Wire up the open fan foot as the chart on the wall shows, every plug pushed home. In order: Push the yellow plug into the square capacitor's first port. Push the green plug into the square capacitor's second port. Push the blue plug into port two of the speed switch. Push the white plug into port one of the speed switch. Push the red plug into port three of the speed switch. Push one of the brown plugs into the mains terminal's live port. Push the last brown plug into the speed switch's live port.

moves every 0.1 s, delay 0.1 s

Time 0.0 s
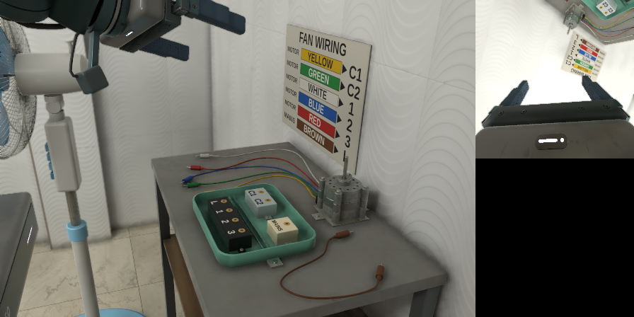C524 R492519393576534555435539565110e369459362

hold
B499500503
B498500512
B496500525
B493500539
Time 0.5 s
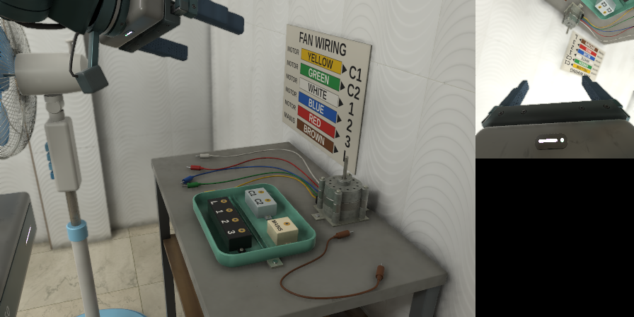C524 R491519395575534557434539564110e369459362

R499500501 B491500550
B489499559
B487499568
B486499575
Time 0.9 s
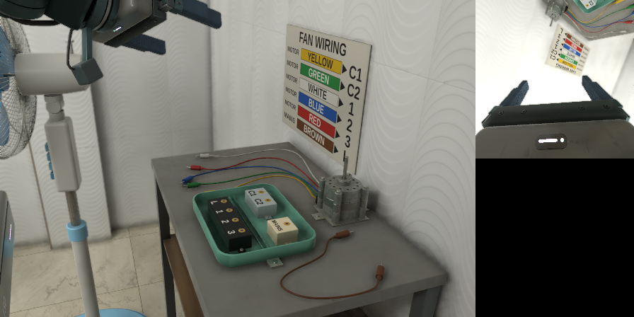C524 R481519409566534567425539554110e365459360

B485499580
R500500501 B485499583
B484499585
B484499584
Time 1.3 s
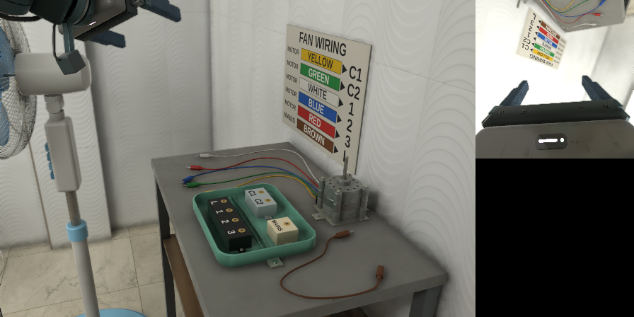C524 R462519429550534580415539536110e360459355

B485499582
B486499577
B487499571
B488499562
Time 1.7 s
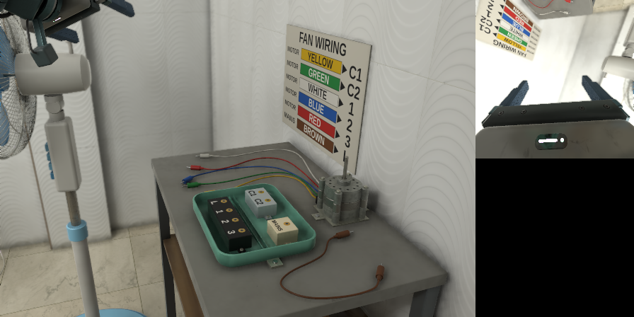C524 R439519443531534589409539517110e356459348

R501499499 B490499552
B492499541
B495500529
B497500516
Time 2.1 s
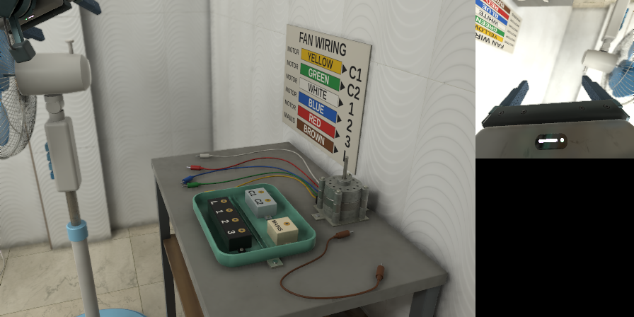C524 R423519449518534592408539504110e354459343

R501500500 B502500507
B512500509
R501501500 B526500519
B541501533
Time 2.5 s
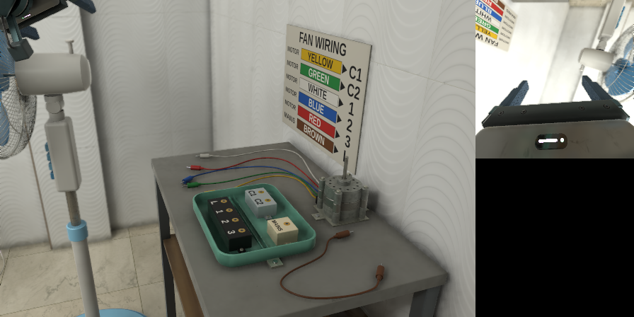C524 R421518452515533593408539501110e355459344

B553502543
R500500502 B561503549
B564503550
B564503548
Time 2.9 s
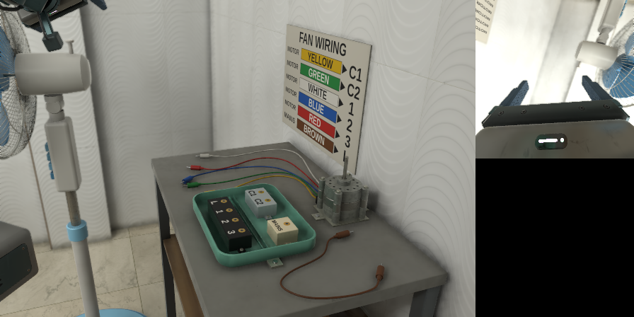C524 R418519479504534594408539490110e364459361

B560502545
B551502539
B539501530
B525501519
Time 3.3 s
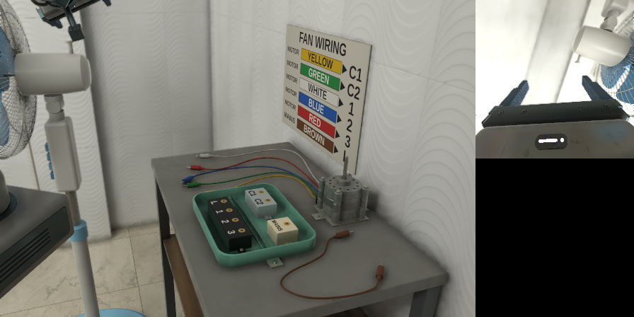C524 R411519506492534594410539479110e373459382

B511500507
R501499498
hold
hold
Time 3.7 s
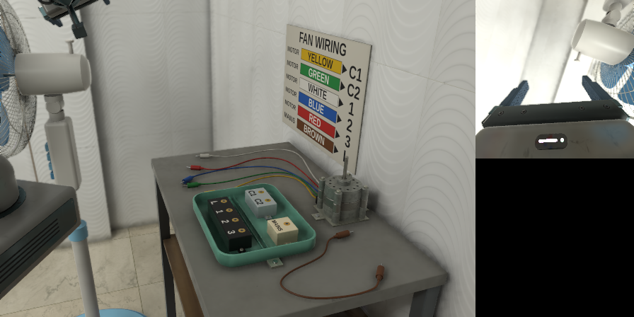C524 R410519510490534594411539477110e374459389

R500501501
hold
hold
hold
hold
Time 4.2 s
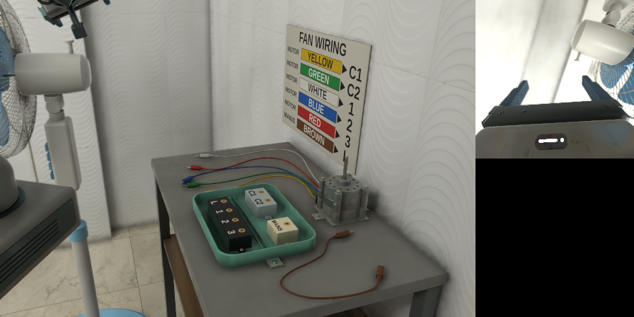C524 R410519510490534594411539477110e374459388

hold
R501500502500499499500
R503501504499498498500
R505502508499496496500
R506503510498494495500
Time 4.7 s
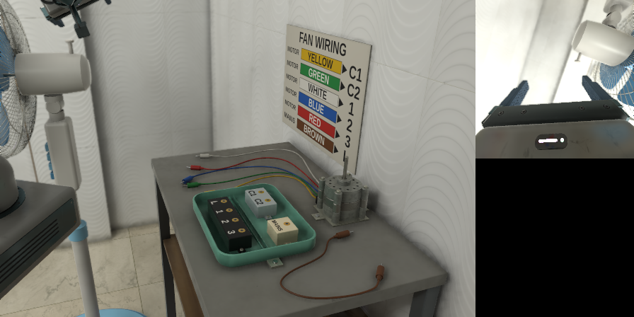C524 R411519511489535593412540475110e375459390

R508504513497493494500
R510506514497491493500
R513509516496490492500
R515513516495488491500
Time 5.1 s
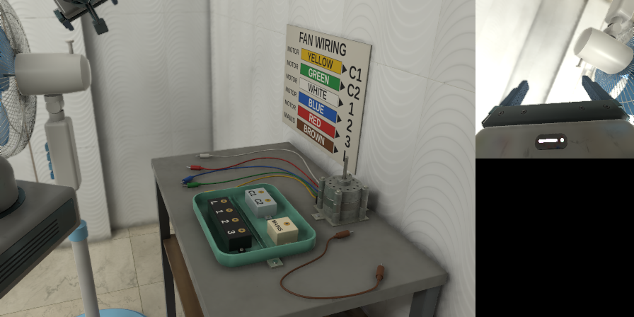C524 R414521516482539590419547464110e380457398

R518517516495487491500
R521521515494485491500
R524526513493484491500
R526530509492483491500
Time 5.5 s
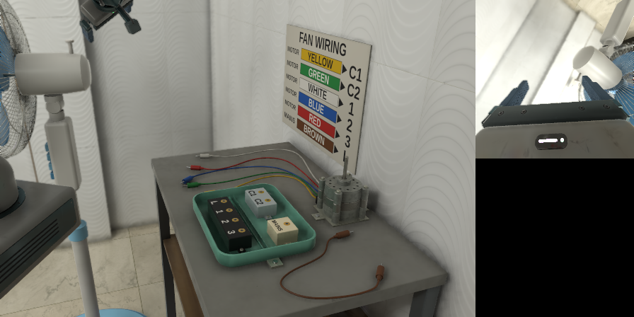C524 R422528523471549582435553446110e389456413

R529535505491482492500e538510541
R533539500490481493500
R537544494490481494500
R537547489489480495500
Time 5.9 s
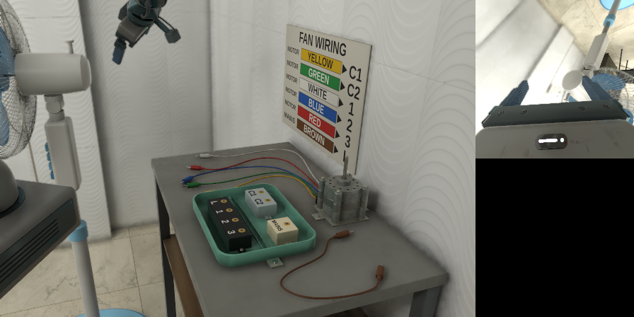C524 R434543524458563566458550425110e403460430

R538549483489481496500e547526532
R540550478488481497500e548530527
R540550472488482499500e547533524
R539550468487482500500e545535522
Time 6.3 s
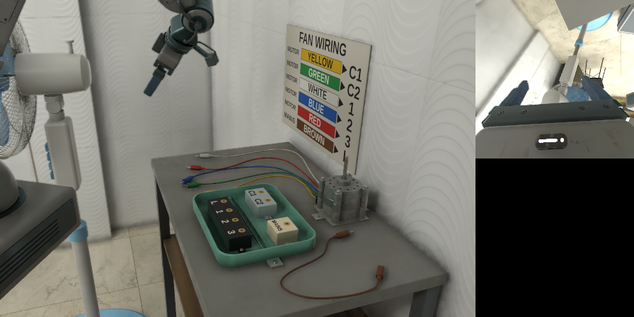C524 R450563517447574541483539409110e422470444

R537549464487483501500e543537518
R537547461488484501500e541538514
R534544460489485502500e537538510
R530540461489487503500e534537507
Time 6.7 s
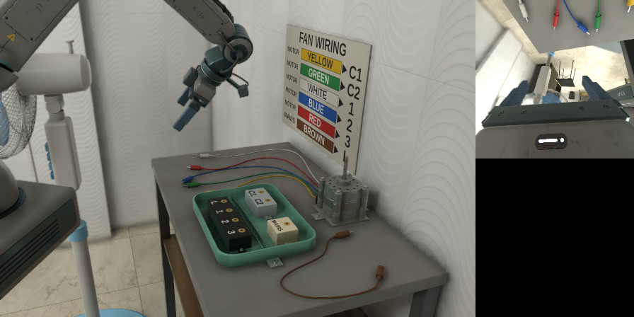C524 R465583502439578515505522403110e440485451

R527537461489488503500e531536505
R525533463490489503500e527534503
R522529466491491503500e523531501
R518525470492492503500e519528500
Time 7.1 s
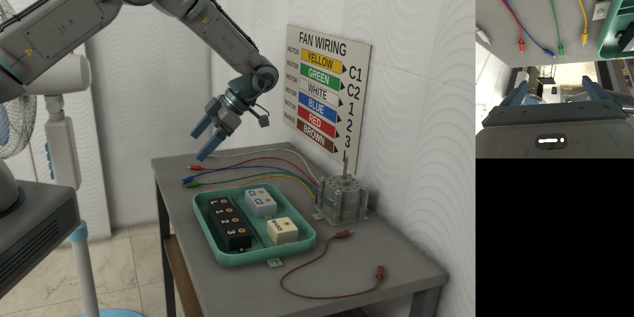C524 R476597487435575493520509402110e452500453

R514520474494494503500
R511516479495495503500
R508511484496496502500
R505507490
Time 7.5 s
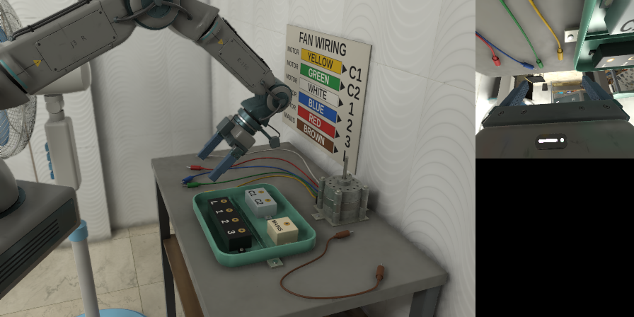C524 R482605477432571481528502404110e459510453

R502503495499499500500
hold
hold
R500500500500500500460
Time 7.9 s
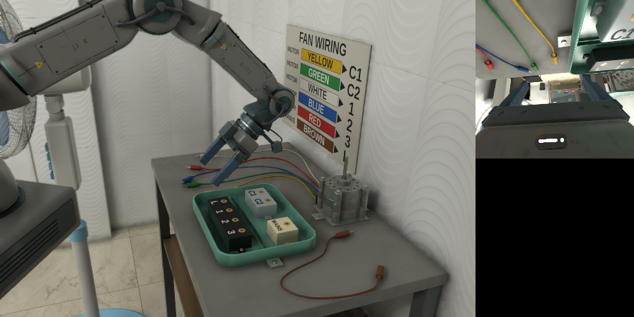C524 R482607475432571479530500405110e460512453

R500501500500500500460
R501502499500499500460
R502503499500498500460
R503504499500498500461
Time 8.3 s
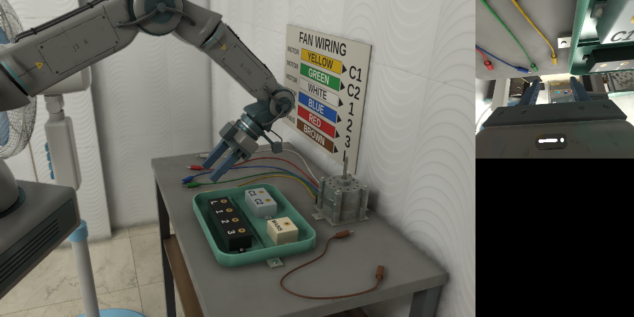C524 R483607474433571479531500405046e460513453

R503505499
R502506499500499500500
R501507499
R501509500
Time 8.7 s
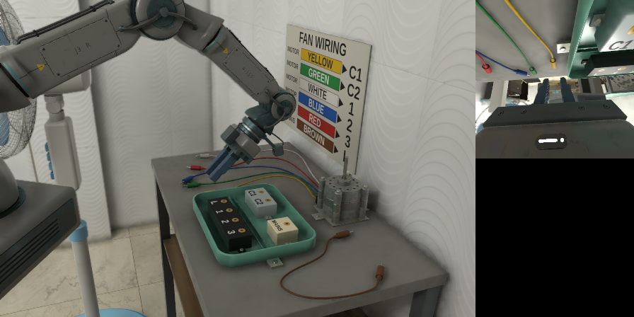C524 R484609474433571477532500405022e461515454

R500510500
R500510500
R500509500
R500507500
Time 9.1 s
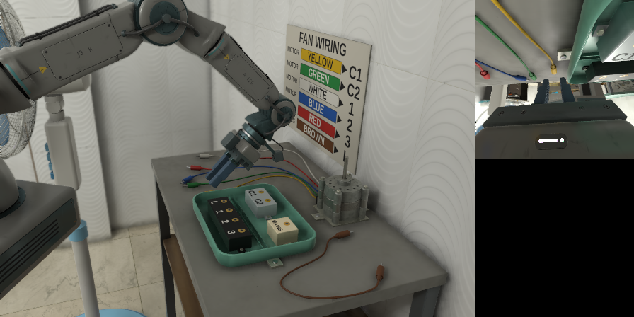C524 R484613474433571477532500405022e462517454

R500505500
hold
hold
hold
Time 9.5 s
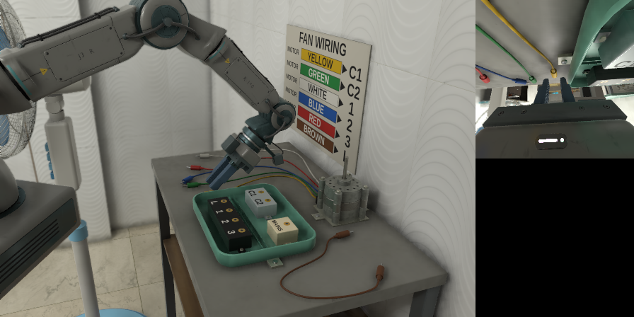C524 R484615474433571477532500405022e463519455

R500500500
R500502500
R500504500
R500505500
R500505500
R500506500
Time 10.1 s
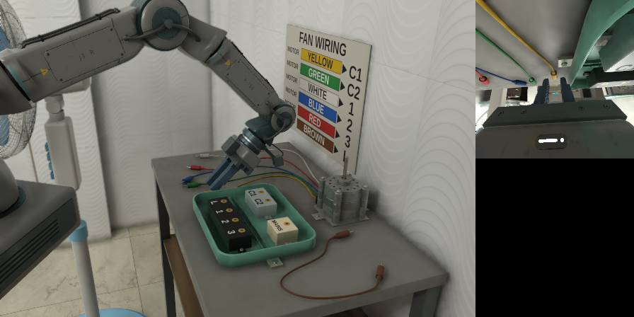C524 R484616474433571477532500405022e463520455

R499506500
R499506500
R500506500
R500506500
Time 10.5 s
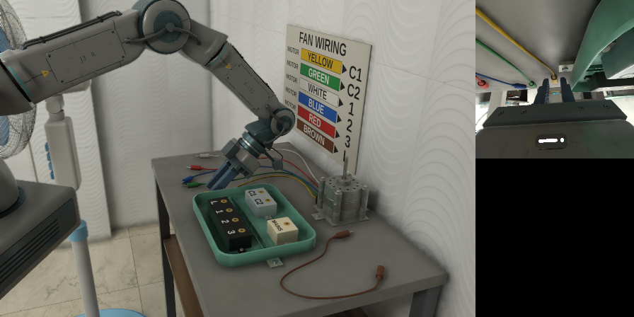C524 R484619474433571477532500405022e463521455

R500506500
R500500500
hold
hold
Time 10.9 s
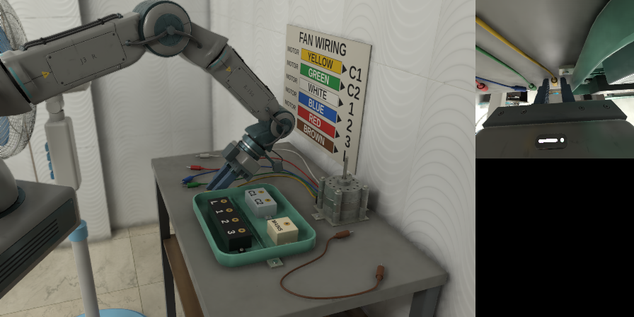C524 R484620474433571477532500405022e464522455

hold
hold
hold
R500500500500500500478
hold
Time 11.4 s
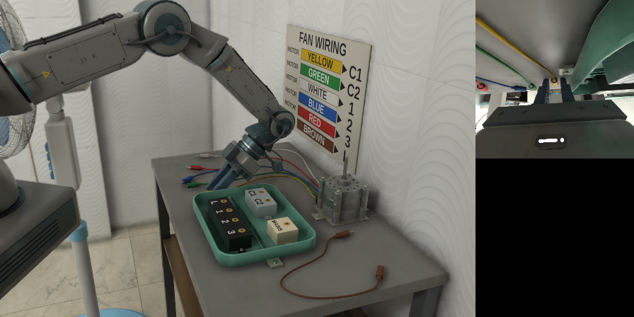C524 R484620474433571477532500405021e464522455

hold
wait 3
R500490500501500497500
R501479499502499494500
R502467498504499489500
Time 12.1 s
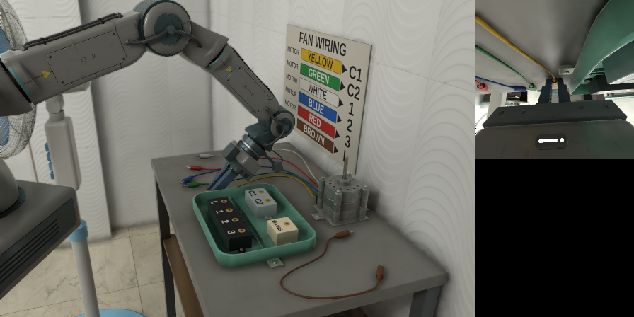C524 R484619474434571477532500405012e463521455

R504465497505500485500
R507464497506500482500
R509468496506500482500
R511472495506500481500
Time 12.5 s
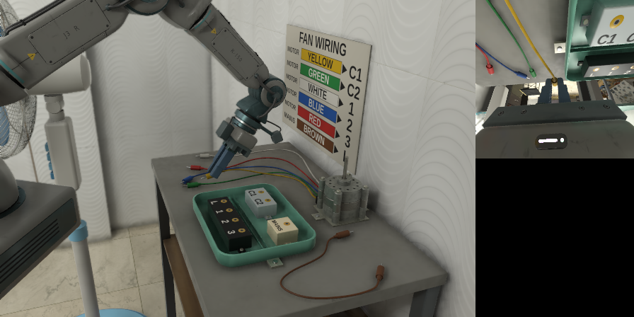C524 R486606473449584482533500406012e455501451

R513477494506500481500
R515480494507500481500
R517484493507499481500
R518488493507499481500
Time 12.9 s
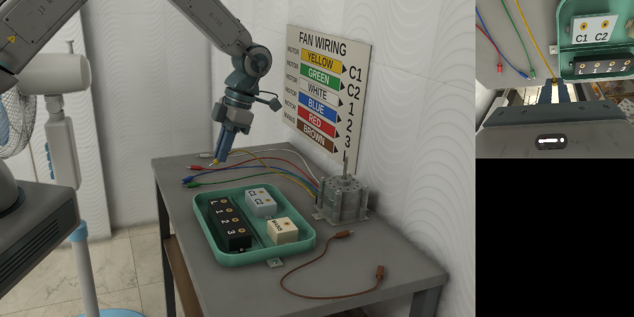C524 R491596471473596491533500406012e444486446

R518491493506500481500
R519494492506500481500
R520497492507500481500
R519500492507500481500
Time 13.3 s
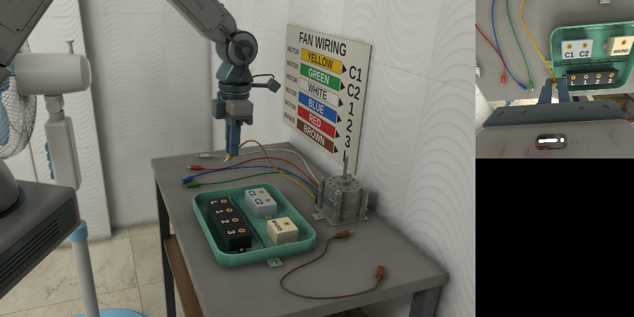C524 R498592468499600500533500406012e436477441

R518502493507500481500
R517505494507500481500
R517507495507500481500
R515510495507500481500
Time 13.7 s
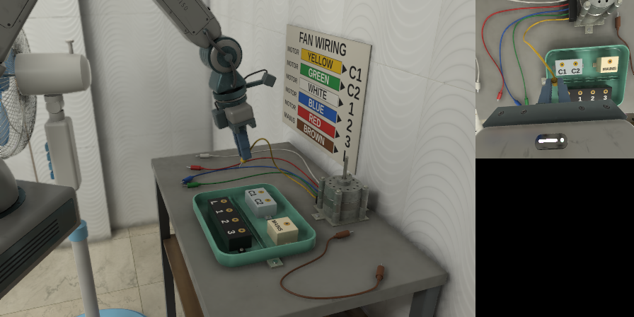C524 R506592465525596509533500406012e433473437

R514512496506500481500
R512515496506500481500
R510517497507500481500
R507517498507500482500
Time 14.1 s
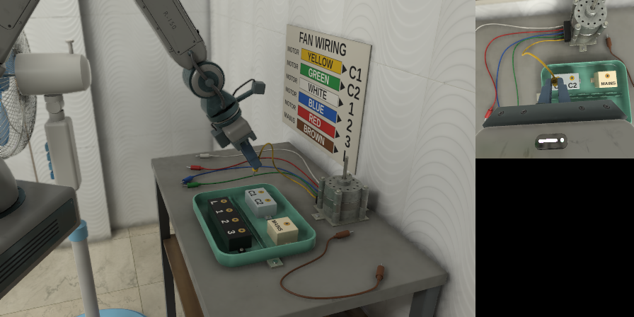C524 R511597463549585517533500406012e435475436

R504515499506499484500
R502510501504499489500
hold
hold
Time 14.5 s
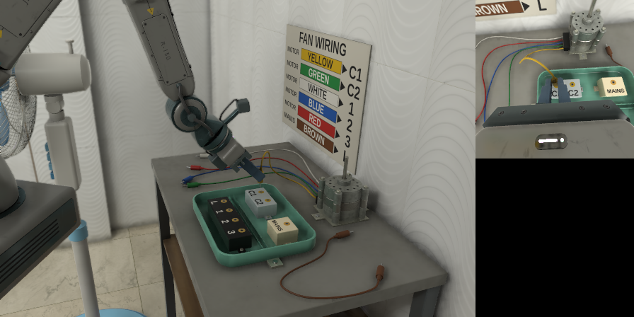C524 R513603462566571524534500406012e443480436

hold
R501503499
R501507498
R501509498
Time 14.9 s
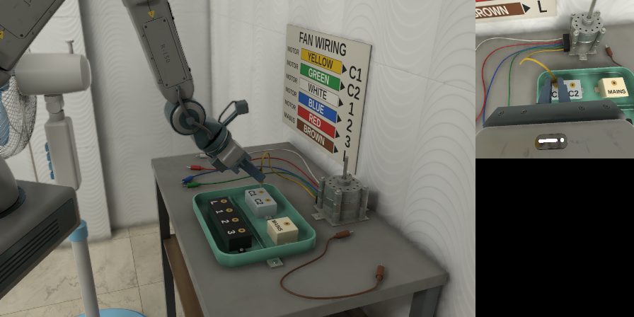C524 R514604462567570524534500406012e443481437

R500508500
hold
R500502500
hold
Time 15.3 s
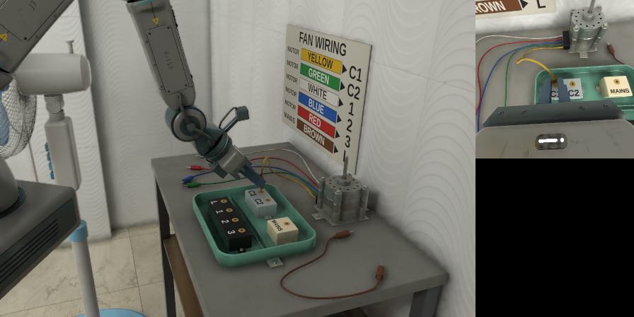C524 R514607462567570524534500406012e445483437

hold
R500502500
R500504500
R500506500
R500508500
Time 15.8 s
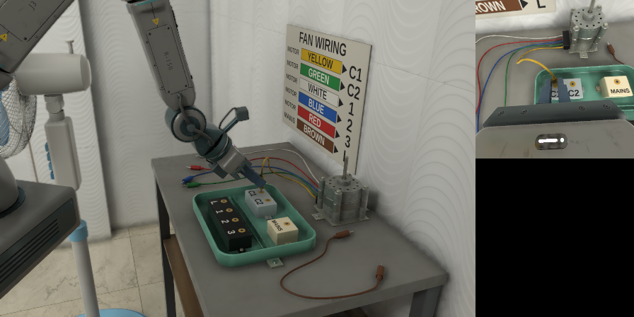C524 R514607462567570524534500406012e446483437

R500508500
R500508500
R500510500
R500512500
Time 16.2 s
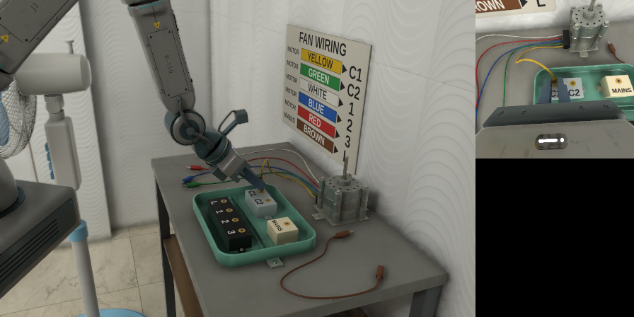C524 R514608462568569525534500406012e447484438

R500512500
R500509500
hold
hold
